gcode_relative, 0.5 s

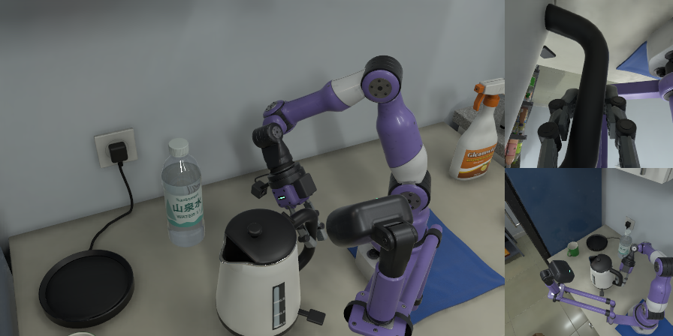R 143 129 144, -56 26 -79, -33 -94 -8, 25. Camera 3 816 846, 28 -74 -62, -93 -36 1

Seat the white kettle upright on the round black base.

G91 G1 X25.0 Y23.4 Z5.9 A0.8 B0.5 C-11.6 S0.0
